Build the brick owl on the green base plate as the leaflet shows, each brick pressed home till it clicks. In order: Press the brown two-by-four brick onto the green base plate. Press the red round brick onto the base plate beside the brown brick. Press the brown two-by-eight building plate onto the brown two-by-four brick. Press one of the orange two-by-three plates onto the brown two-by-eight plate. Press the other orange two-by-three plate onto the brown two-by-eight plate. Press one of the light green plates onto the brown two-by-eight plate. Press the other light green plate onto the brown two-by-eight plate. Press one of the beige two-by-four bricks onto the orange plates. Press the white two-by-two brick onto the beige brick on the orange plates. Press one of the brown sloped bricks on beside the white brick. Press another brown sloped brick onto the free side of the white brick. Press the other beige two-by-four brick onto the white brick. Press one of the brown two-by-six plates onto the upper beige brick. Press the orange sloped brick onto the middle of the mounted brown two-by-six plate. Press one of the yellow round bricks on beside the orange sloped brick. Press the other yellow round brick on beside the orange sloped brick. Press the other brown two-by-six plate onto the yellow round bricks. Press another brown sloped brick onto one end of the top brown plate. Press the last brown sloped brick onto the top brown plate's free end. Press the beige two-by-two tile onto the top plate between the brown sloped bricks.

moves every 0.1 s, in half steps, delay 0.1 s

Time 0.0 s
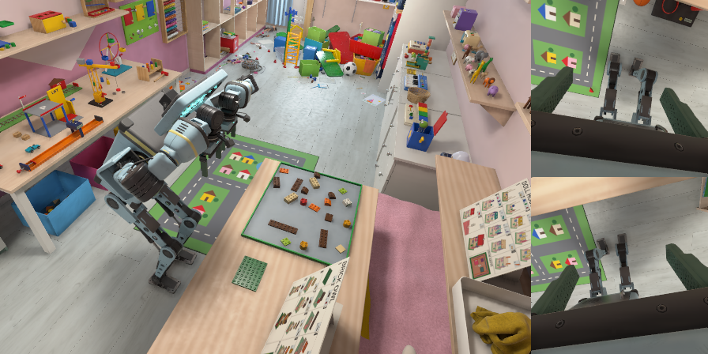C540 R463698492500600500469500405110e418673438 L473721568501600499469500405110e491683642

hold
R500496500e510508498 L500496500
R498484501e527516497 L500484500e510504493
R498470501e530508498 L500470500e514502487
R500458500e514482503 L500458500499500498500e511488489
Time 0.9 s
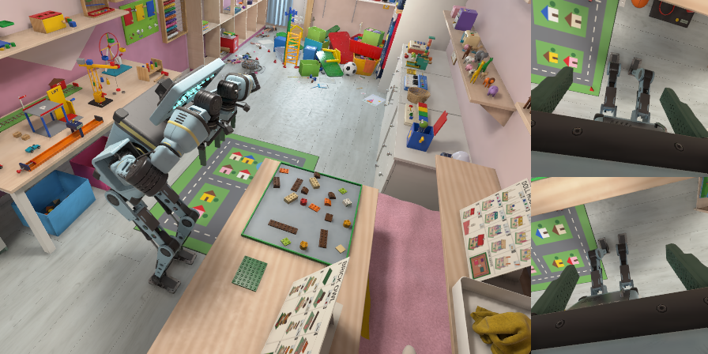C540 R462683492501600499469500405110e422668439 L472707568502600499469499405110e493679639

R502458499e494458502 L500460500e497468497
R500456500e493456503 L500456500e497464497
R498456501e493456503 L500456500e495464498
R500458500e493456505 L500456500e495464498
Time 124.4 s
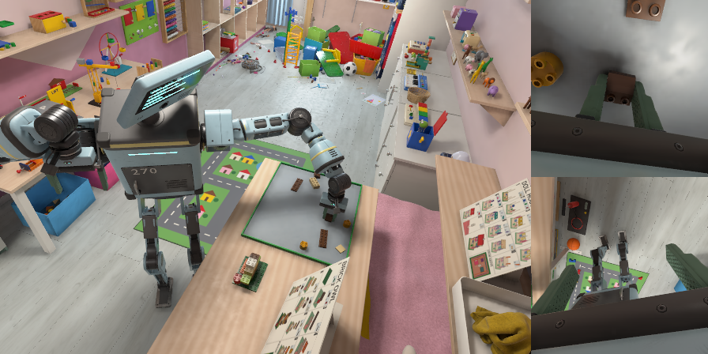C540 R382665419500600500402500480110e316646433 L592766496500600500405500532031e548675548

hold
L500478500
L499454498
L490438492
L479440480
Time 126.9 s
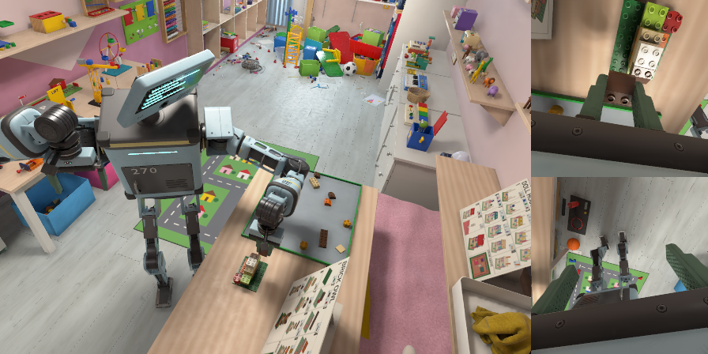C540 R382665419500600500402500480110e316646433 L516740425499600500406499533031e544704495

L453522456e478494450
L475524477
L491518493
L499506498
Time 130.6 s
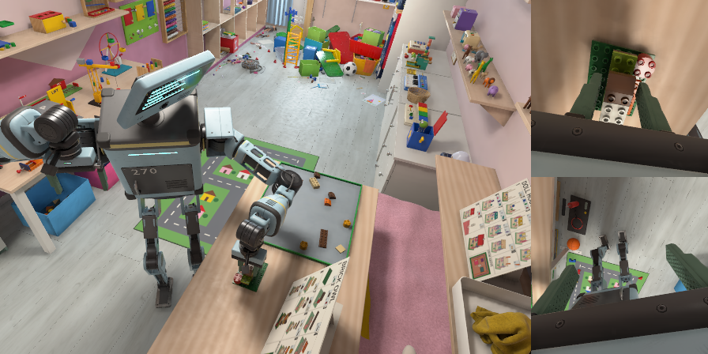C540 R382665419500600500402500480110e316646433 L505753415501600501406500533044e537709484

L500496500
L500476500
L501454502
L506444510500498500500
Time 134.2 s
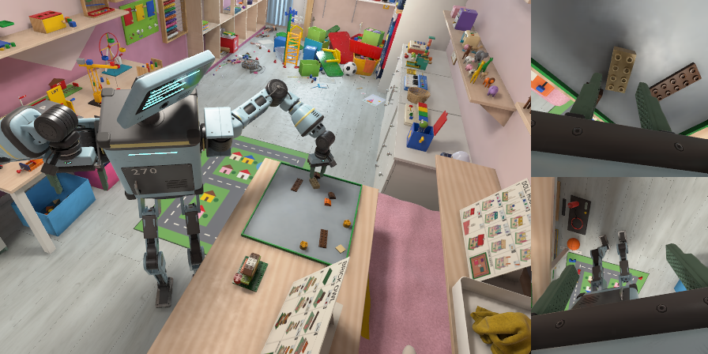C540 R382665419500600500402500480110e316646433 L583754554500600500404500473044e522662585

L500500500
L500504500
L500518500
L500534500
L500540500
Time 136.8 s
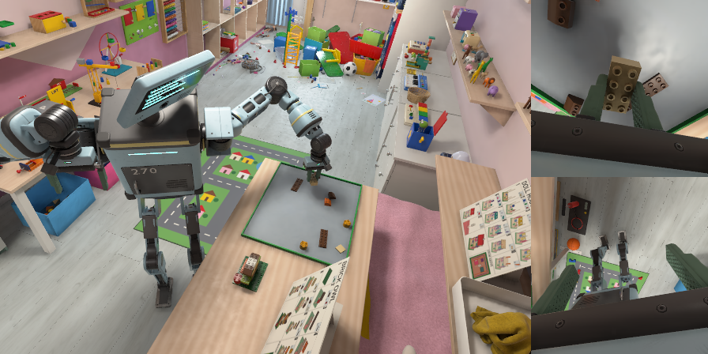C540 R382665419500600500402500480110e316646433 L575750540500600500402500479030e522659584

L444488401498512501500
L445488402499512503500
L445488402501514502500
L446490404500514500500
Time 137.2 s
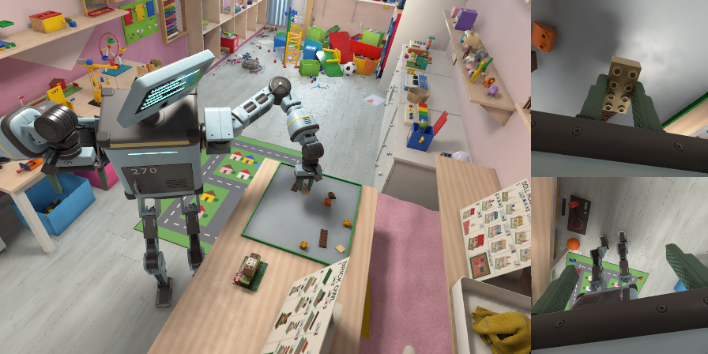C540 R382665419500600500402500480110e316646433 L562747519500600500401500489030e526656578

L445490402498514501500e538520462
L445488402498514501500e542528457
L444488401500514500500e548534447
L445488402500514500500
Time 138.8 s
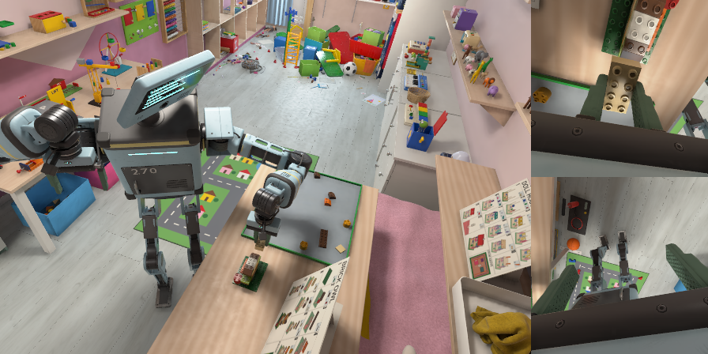C540 R382665419500600500402500480110e316646433 L514739434500600501404500528030e548700505

L467522440497508499500
L482526469
L493520488
hold
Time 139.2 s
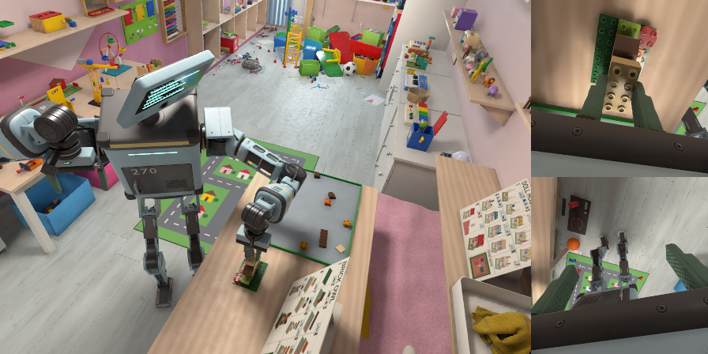C540 R382665419500600500402500480110e316646433 L507743423500600500406500533030e541705490

hold
hold
L498506501503502501500
L498514501504502500500
L500514500
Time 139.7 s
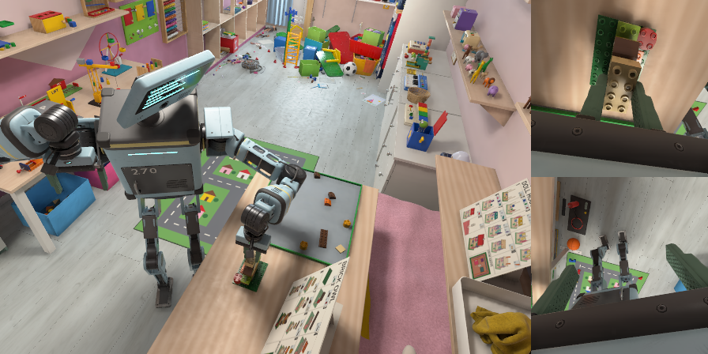C540 R382665419500600500402500480110e316646433 L507744423500600501406500534030e541706490

L502508499
hold
hold
hold
L500504500
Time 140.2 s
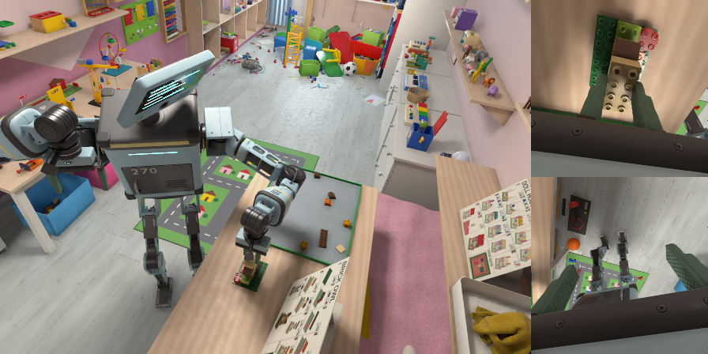C540 R382665419500600500402500480110e316646433 L507746423500600502406500534030e541706490

L500510500
L500516500
L500522500
L500530500
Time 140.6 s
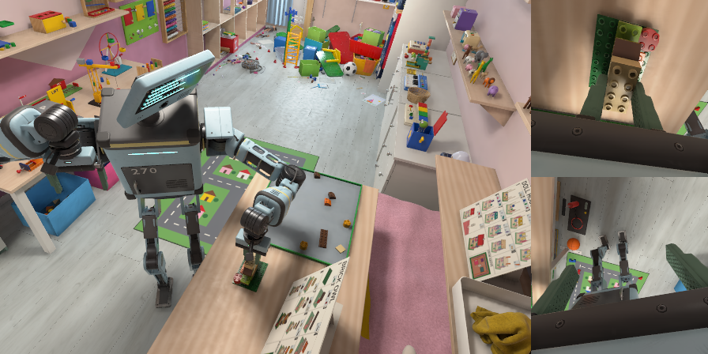C540 R382665419500600500402500480110e316646433 L507747423501600501406500534030e541707490

L500538500
hold
hold
hold
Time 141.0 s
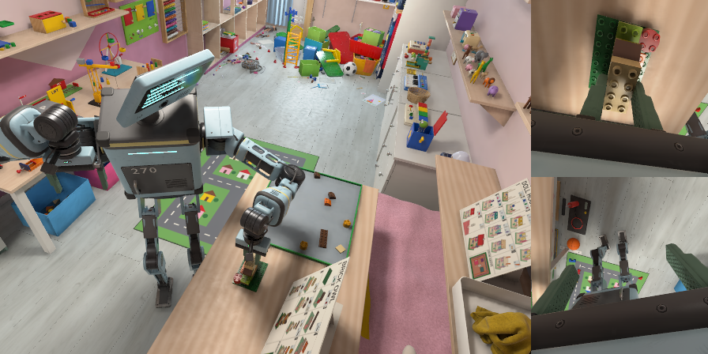C540 R382665420500600500402500480110e316646433 L507747423501600501406501534030e540707490

hold
L500518500
L500504500503500501513
L500500500
hold
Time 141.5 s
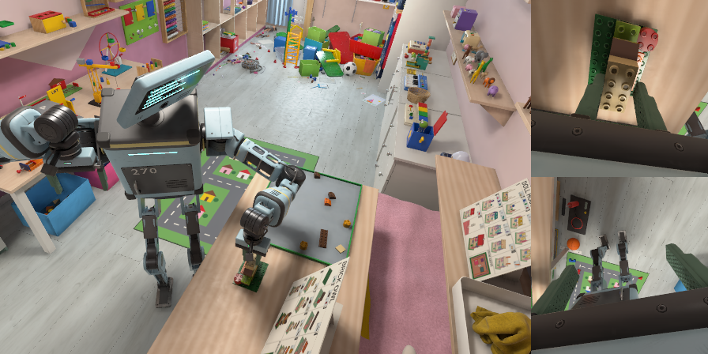C540 R382666419500600500402500480110e316646433 L507747423501600501406500534043e541707490

hold
L498494501
L500476500
L501454502
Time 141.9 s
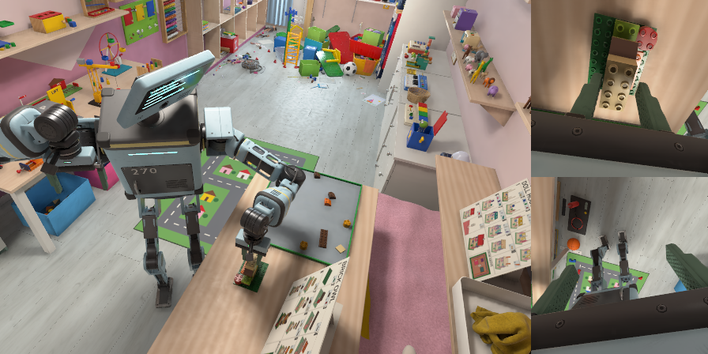C540 R382665419500600500402500480110e316646433 L507746423500600502406500534043e540707490

L506446515e514460508
L512450532498500501500e523454528
L525466562
L535486588500502500500
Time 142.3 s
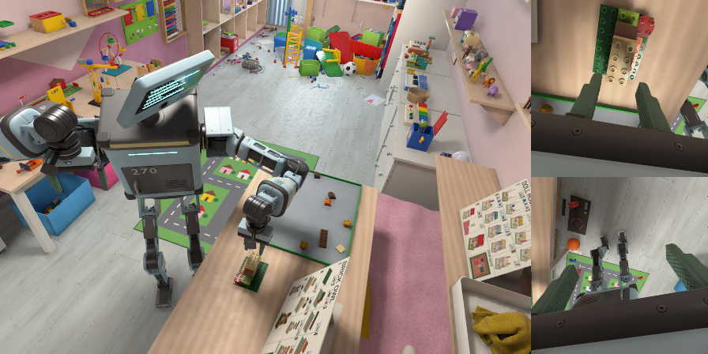C540 R382665419500600500402500480110e316646433 L509736428500600500406500534043e543700492

L542500600
L543508605501502502500
L542510603
L543510605500502500500
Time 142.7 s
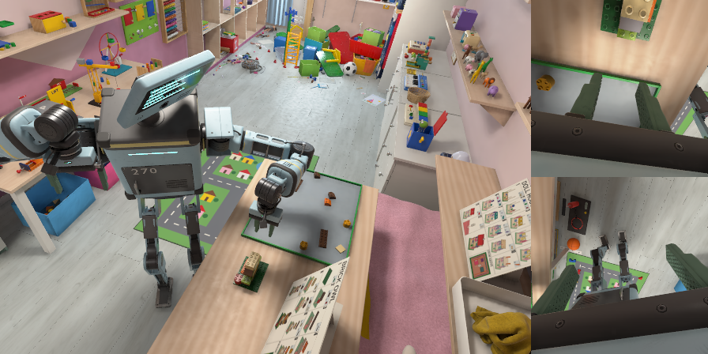C540 R382665419500600500402500480110e316646433 L518736449500600500406500535043e551694514

L541512606500502500500
L540512604501502502500
L542512603501502502500
L543514605500502500500
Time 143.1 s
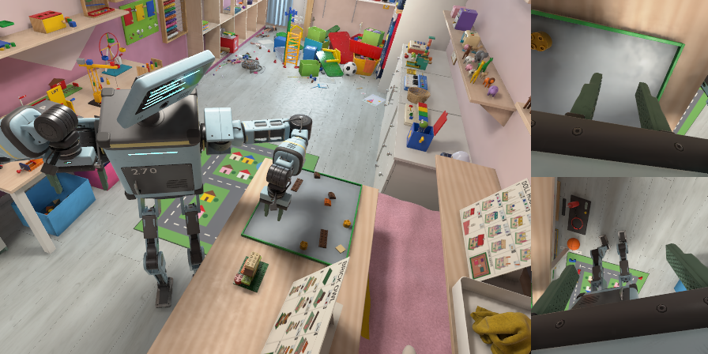C540 R382665419500600500402500480110e316646433 L527738471500600500407500536043e550680542

L542514603500502500500e446430606
L542512603e440442595
L542512603500502500500e435450587
L542514603e433458576
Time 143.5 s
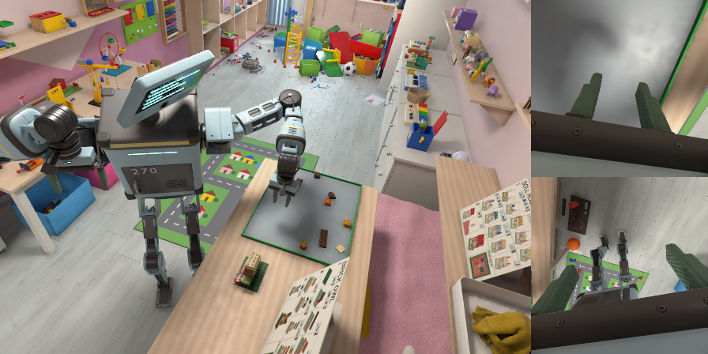C540 R382665419500600500402500480110e316646433 L537741494500600500407500538043e539664565

L542514603500502500500e433468567
L543514602e435474559
L544514604500502500500e438482552
L543514605e444490547
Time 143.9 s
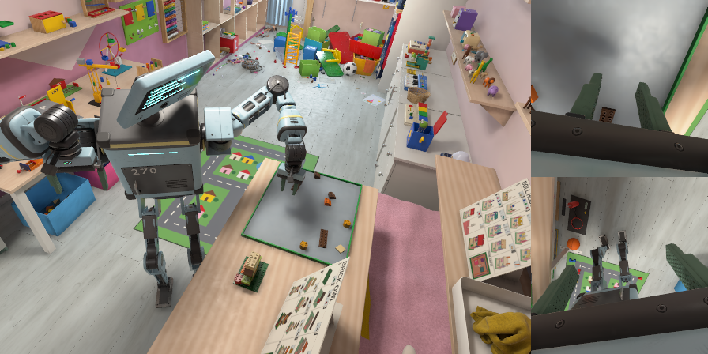C540 R382665419500600500402500480110e316646433 L546745516500600499408500539043e525656580

L542512603502504499500e449496539
L541514601e455500533
L540520600e463508528
L537524592
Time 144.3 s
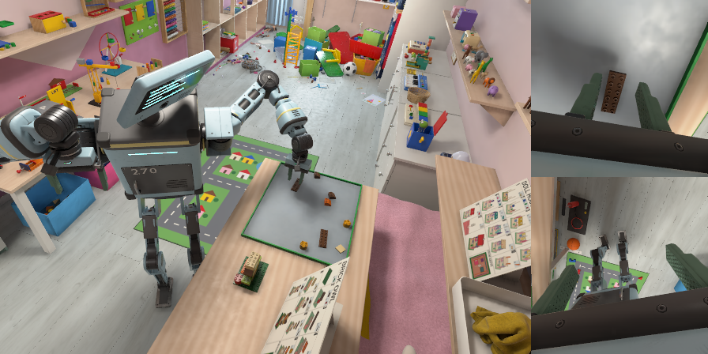C540 R382665419500600500402500480110e316646433 L555748538500600500409500541043e513655589

L527530565500502500500
L516530535
L507520512
hold
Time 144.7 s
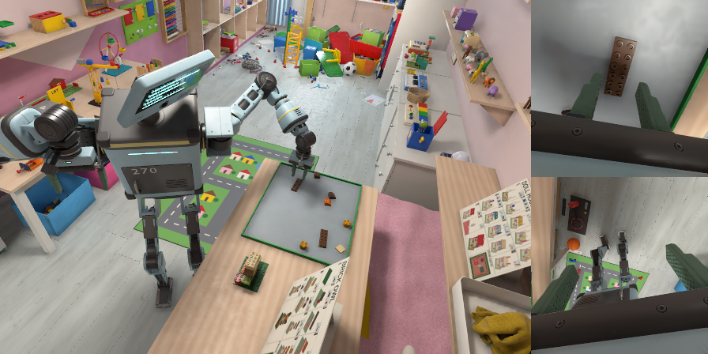C540 R382665419500600500402500480110e316646433 L561754550500600499409500542043e510658593

L500500500
hold
L500502500
L500518500
L501534502
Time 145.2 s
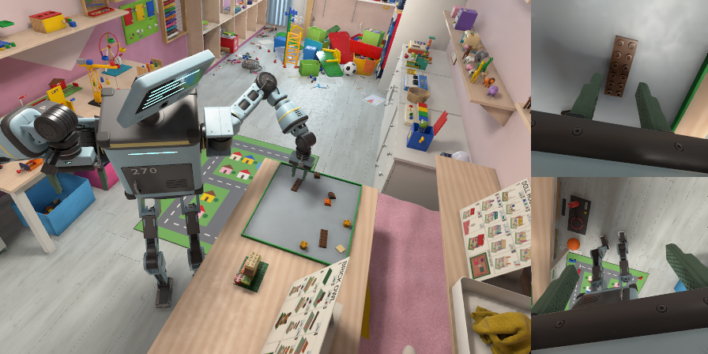C540 R382665419500600500402500480110e316646433 L561755550500600500409500542043e510659593

L501542502
L501542502
L500536500
L499526498e511516498
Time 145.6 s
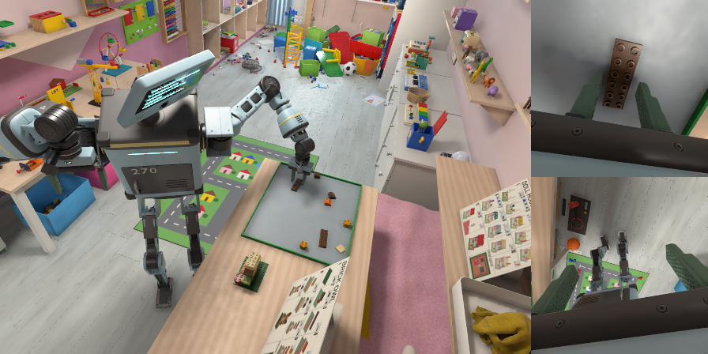C540 R382665419500600500402500480110e316646433 L561764551500600500409500542043e514662592

L500516500e504512500
L500510500e503506498
Le502502499
L500500500
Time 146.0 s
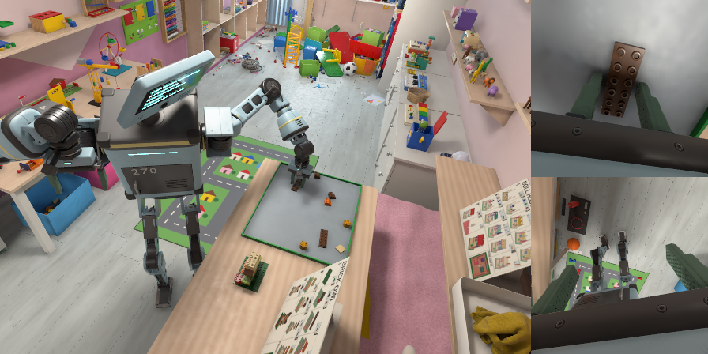C540 R382665419500600500402500480110e316646433 L561767550500600500409500542043e515664591

hold
L500500500500500500460
L500500500500500500460
L500500500500500500466
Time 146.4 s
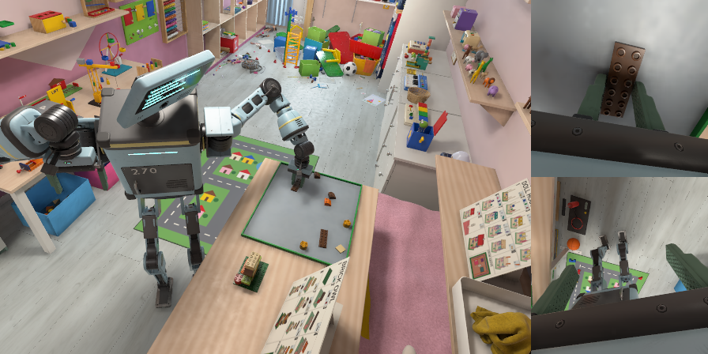C540 R382665419500600500402500480110e316646433 L561767551500600500409500542031e515665591

hold
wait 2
L500474500
L499450498
L494438485
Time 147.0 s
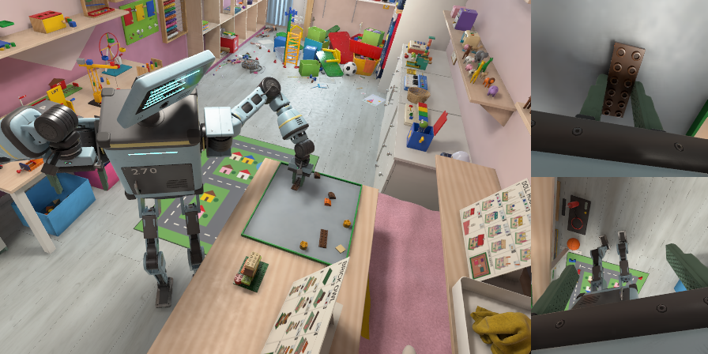C540 R382665419500600500402500480110e316646433 L561763551500600500409500542031e515663591

L485438467e486474499
L476448440e501478490
L467460415500498500500e518484480
L460474400e534490471
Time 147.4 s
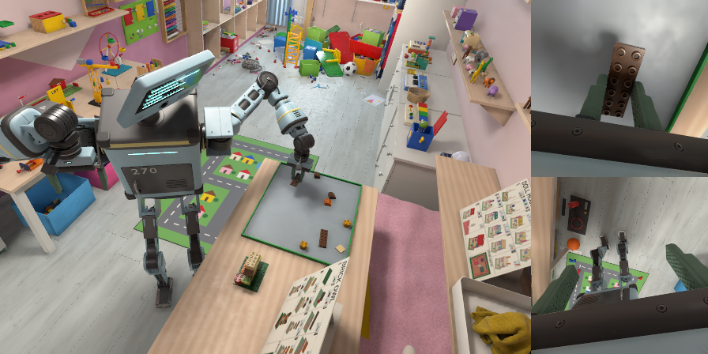C540 R382665419500600500402500480110e316646433 L557751541500600500409500541031e512657591

L458480397501498502500e544498468
L458480397
L458480397500498500500
L457482398
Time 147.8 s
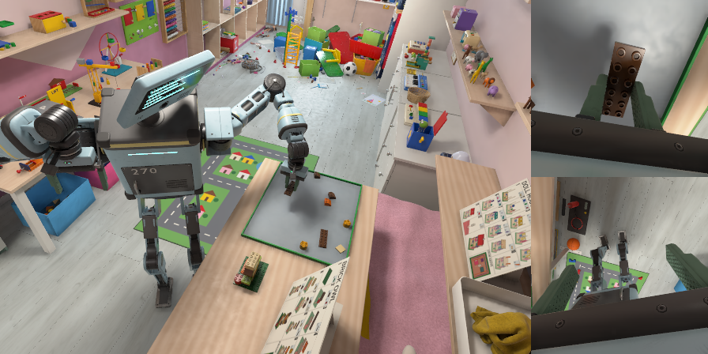C540 R382665419500600500402500480110e316646433 L548746519500600501408500540031e521656584

L458482397498496501500e561526446
L458482397e565536437
L460482396500498500500e566540427
L458482397500498500500e564548419
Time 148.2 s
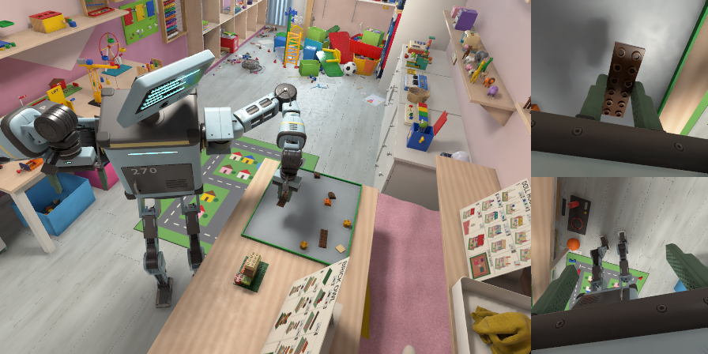C540 R382665419500600500402500480110e316646433 L538742497500600500408500538031e534661571

L459482399
L460480396
L458484397500498500500
L457486395
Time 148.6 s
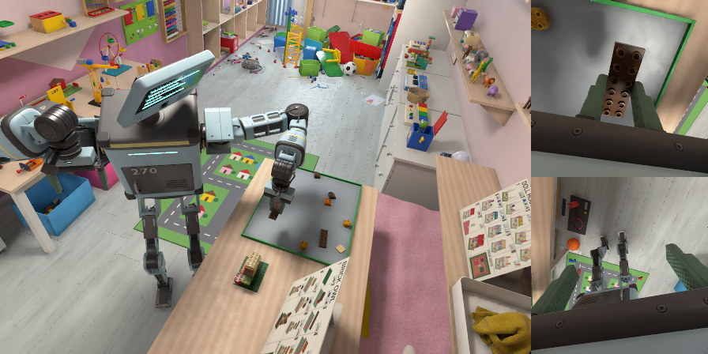C540 R382665419500600500402500480110e316646433 L529738474500600500407500537031e547673552

L457488395499498498500
L459492394499498498500
L456496394e495568369
L456498394500498500500
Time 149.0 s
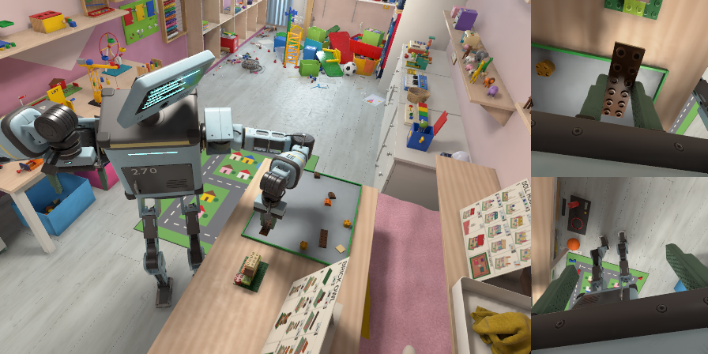C540 R382665419500600500402500480110e316646433 L520735452500600501406500535031e552690524

L457498395
L458504400
L462512407497498499500
L474522436
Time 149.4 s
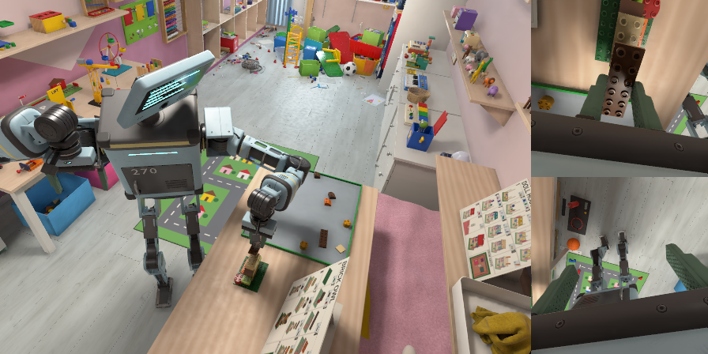C540 R382665419500600500402500480110e316646433 L510736430500600501406499534031e546700498

L486528464
L495520487
hold
hold
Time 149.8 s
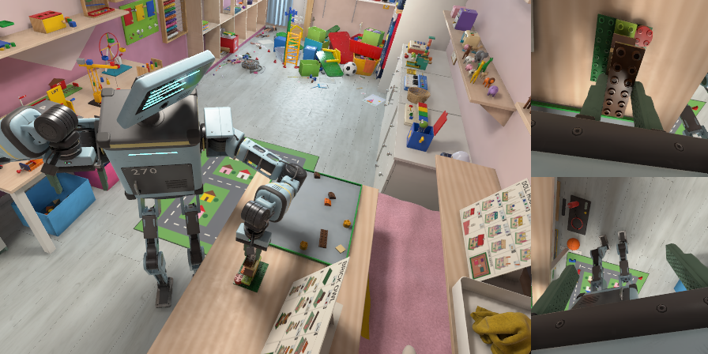C540 R382665419500600500402500480110e316646433 L507740423500600500406500533031e541704489

hold
L503506501
L504512500500498500500
L503512498
L502508499
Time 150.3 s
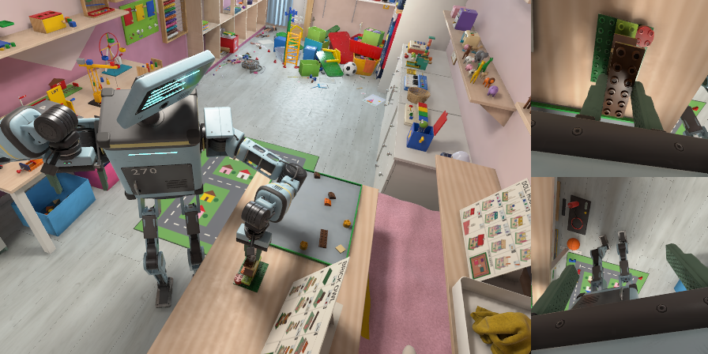C540 R382665419500600500402500480110e316646433 L508741423500600500406500533031e541704490

hold
hold
L500500500
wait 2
L500502500
L500504500
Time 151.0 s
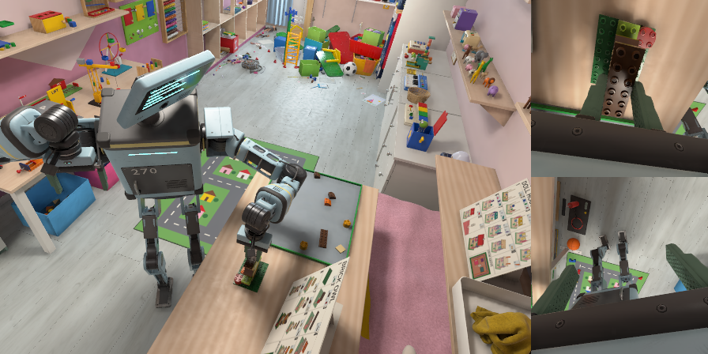C540 R382665419500600500402500480110e316646433 L508742423500600500405500533031e541705490

L500504500
hold
L499502498
L498502497
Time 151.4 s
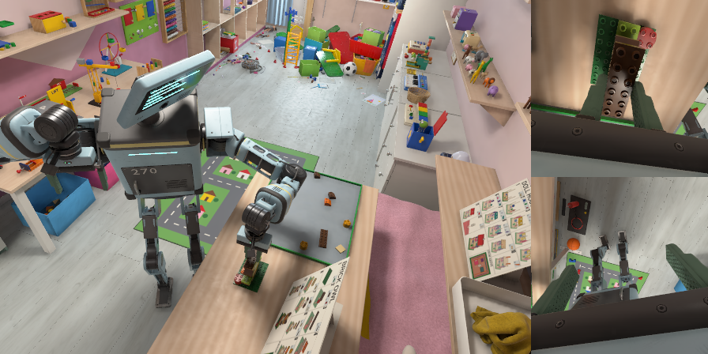C540 R382665419500600500402500480110e316646433 L508743423500600500405500533031e541705490

L499510498
L501520502
L501530502
L499536503
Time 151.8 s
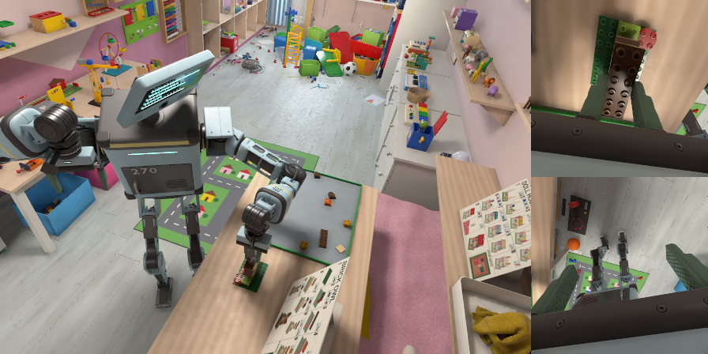C540 R382665419500600500402500480110e316646433 L508743422500600499405500533031e541705490

L499534503
hold
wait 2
L501516502
L501504502503500501513
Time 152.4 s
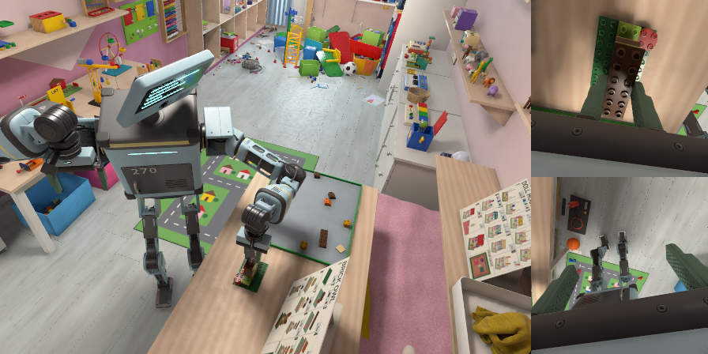C540 R382666419500600500402500480110e316646433 L508744422500600499405501533031e541706490

L499500503
L499500503503500501500
hold
L500494500
